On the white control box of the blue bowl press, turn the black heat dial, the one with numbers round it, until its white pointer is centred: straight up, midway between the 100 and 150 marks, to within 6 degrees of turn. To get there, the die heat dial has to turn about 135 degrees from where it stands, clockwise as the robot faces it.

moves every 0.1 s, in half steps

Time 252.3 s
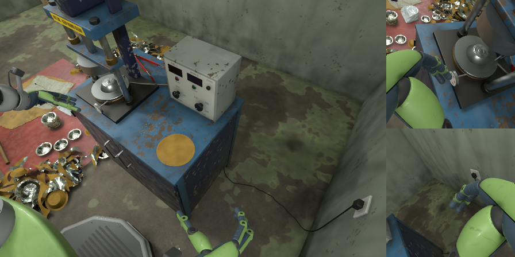C555 R505632280489560579599514503118t515472641i523610644m506610644e433530193 L387642379572567520558458431118t515527641i523390644m506390644e300531316

R499498499t500501500 L499498499
R495492507497502503500t500506502i500494500m500494500
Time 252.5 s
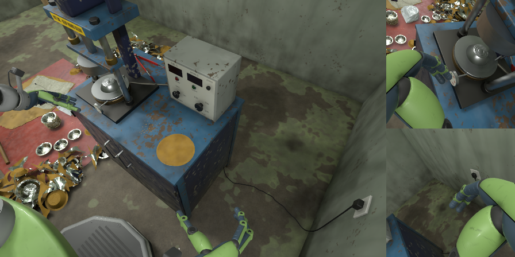C555 R505632280489560579599514503118t515473641i523610644m506610644e433530193 L387642379572567520558458431118t515527641i523390644m506390644e300531316

R492480518491506508500t500511502i500488500m500488500
R486466539482510513500t500511504i500488500m500488500
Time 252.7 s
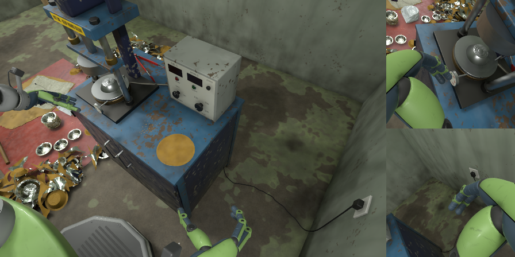C555 R504631282489562578599517501106t515480643i523601644m506602644e432530193 L387642379572567520559458431118t515527641i523390644m506390644e300531315

R482456558475514520500t500512501i500488500m500488500
R478452584472516525500t500510500i500488500m500488500
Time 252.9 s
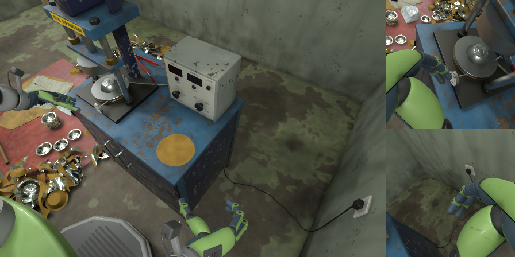C555 R503628286488567574598522496093t515487645i523595644m506595644e430529192 L387642379572567520559458431118t515527641i523390644m506390644e300531315

R479456606469516528500t500506498i500489500m500488500
R481466624471516528500t500505499i500495500m500495500
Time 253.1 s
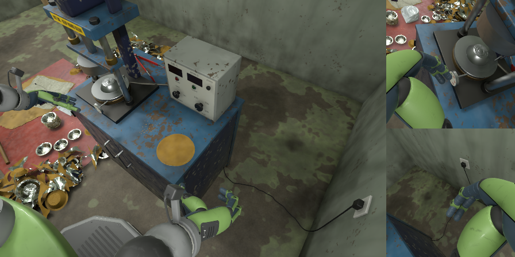C555 R502626292487570570596527491082t515491644i523589644m506589644e431529194 L387642379572567520559458431118t515527641i523390644m506390644e300531315

R485478634477516526500t500503502m500501500
R485494639483518520500t500507502i500494499m500498499
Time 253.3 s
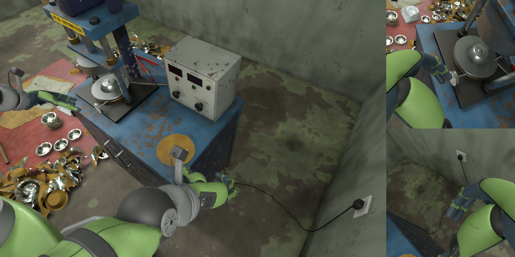C555 R500624305484575564592535483081t515492645i523587644m506589644e438529199 L387642379572567520559458431118t515527641i523390644m506390644e300531315

R482508639488520513500t500499497i500498500m500498500
R479524636493522504500t500499497
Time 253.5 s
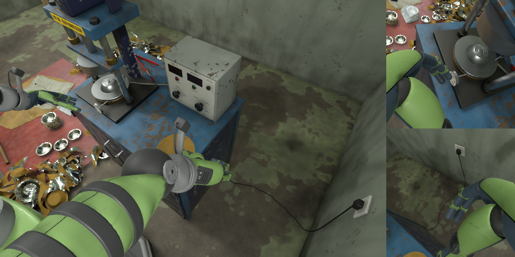C555 R499625316484577562590538477078t515492645i523584643m506586643e448531205 L387642379572567520559458431118t515527641i523390644m506390644e300531315

R474536633497524497500
R470548629504526489500t500502500i500501500
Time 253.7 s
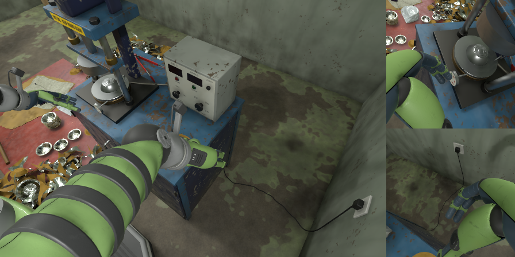C555 R497628326488578562588537471078t515493643i523585644m506586644e458534212 L387642379572567520559458431118t515527641i523390644m506390644e300531315

R465558627508528485500t500502501i500499500m500499500
R461564622512528481500t500513503i499491499m500495499
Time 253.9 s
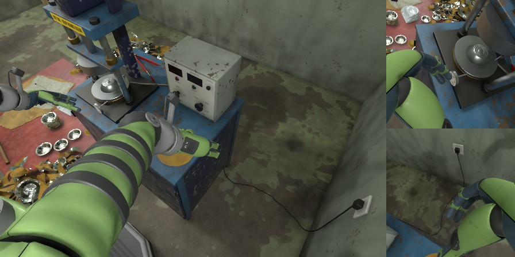C555 R495633336496577564587533465076t515494644i523585644m506585644e466538221 L387642379572567520559458431118t515527641i523390644m506390644e300531315

R459570619517528477500t500502500i500501500m500499500e565566651
R456574614520528474500t500505501i500498500m500499500e550572659
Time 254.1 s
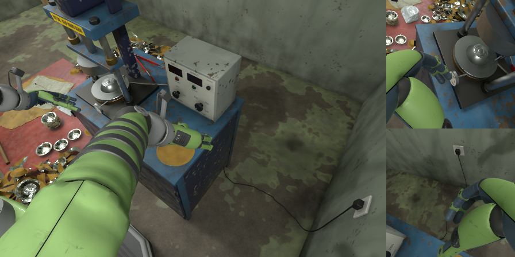C555 R493638346506574567587530460068t515499645i523582644m506583643e472543232 L387642379572567520559458431118t515527641i523390644m506390644e300531315

R455580612523528472500t500496499i501506501m500503501
R455584609527526470500i500503500m500502500
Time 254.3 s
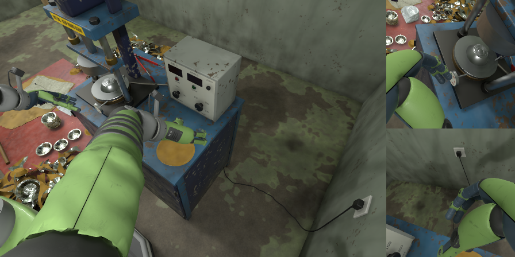C555 R491643352513571569586527456069t515499645i523583644m506584644e475549245 L387642379572567520559458431118t515527641i523390644m506390644e300531315

R455588606530524471500t500497499i500503500
R456588598529522472500
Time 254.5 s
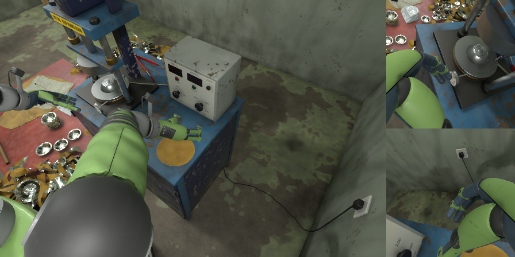C555 R487651363526563574584522451074t515496644i523586644m506586644e476556259 L387642379572567520559458431118t515527641i523390644m506390644e300531315

R459584587528520475500
R466570573524516479500
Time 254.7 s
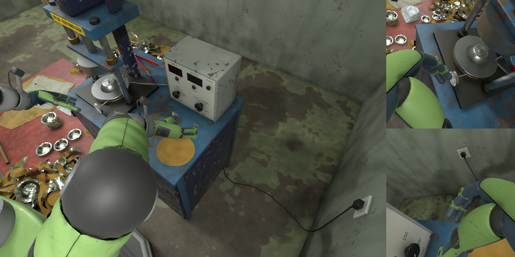C555 R484657371534555576583520448074t515496644i523586644m506586644e475564271 L387642379572567520559458431118t515527641i523390644m506390644e300531315

R474554555519514483500
R482536537512508487500
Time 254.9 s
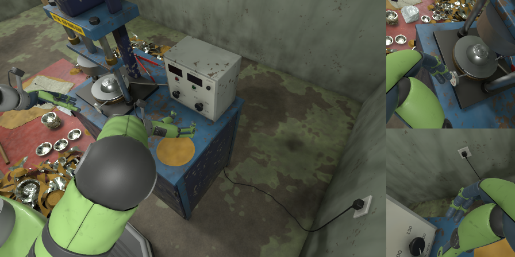C555 R483661375539550578582519446074t515496644i523586644m506586644e472570280 L387642379572567520559458431118t515527641i523390644m506390644e300531315

hold
R495508507504502496500
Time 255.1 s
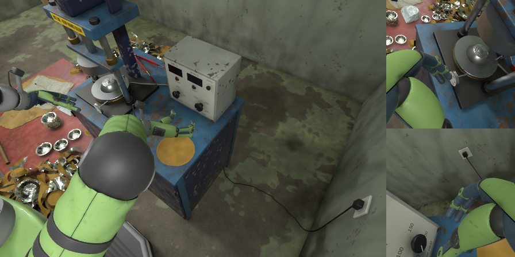C555 R482663377541548578582518446074t515496644i523586644m506586644e471573284 L387642379572567520559458431118t515527641i523390644m506390644e300531315

hold
hold
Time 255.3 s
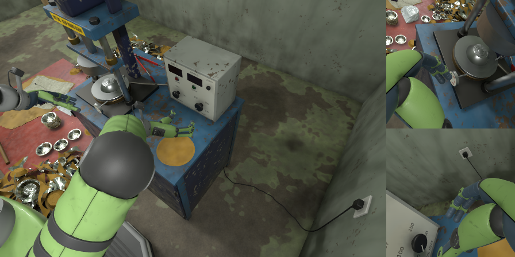C555 R482663377541547578582518446074t515496644i523586644m506586644e470574285 L387642379572567520558458431118t515527641i523390644m506390644e300531315

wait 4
R502496496
hold
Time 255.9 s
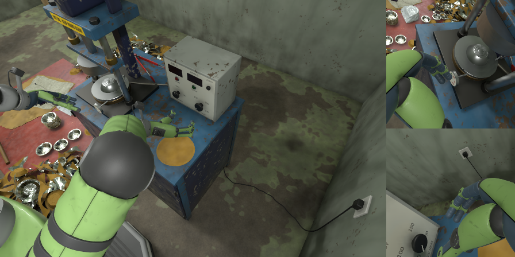C555 R482663377541547578582518446074t515496644i523586644m506586644e470574285 L387642379572567520558458431118t515527641i523390644m506390644e300531315

hold
hold
R500500500
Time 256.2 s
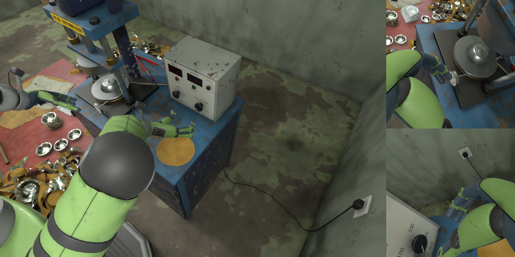C555 R482663377541547578582519446074t515496644i523586644m506586644e471574284 L387642379572567520558458431118t515527641i523390644m506390644e300531315

R505508506506502495500
R512518516513504491500
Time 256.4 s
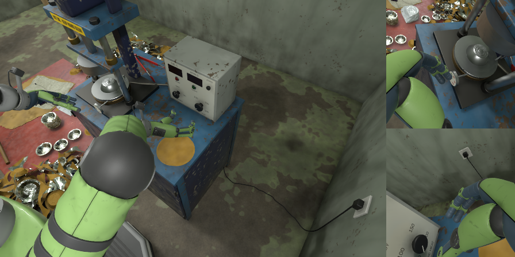C555 R483663377542545579582518445074t515496644i523586644m506586644e470574285 L387642379572567520558458431118t515527641i523390644m506390644e300531315

R520532528522508483500
R526540538528510480500t500503500i500497500m500497500e489580557
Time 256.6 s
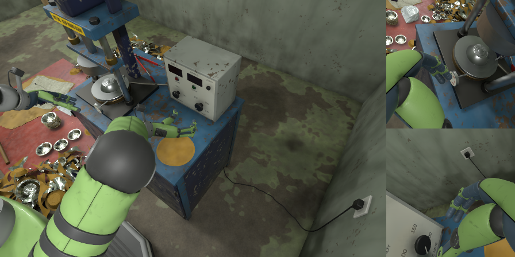C555 R485665380546539580581518445074t515496644i523586644m506586644e470577288 L387642379572567520559458431118t515527641i523390644m506390644e300531315

R530544546533512476500t500505501i500495500m500495500
R532542549534514475500t500505501i500495500
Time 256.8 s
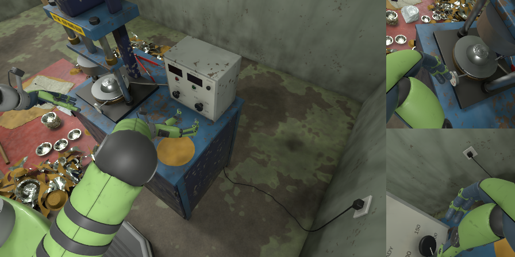C555 R487669384551529581581518443067t515500645i523582644m506582644e469584292 L387642379572567520559458431118t515527641i523390644m506390644e300531315

R535540552536514474500t500505501i500495500m500495500
R536534553536512474500t500505501i500495500m500495500
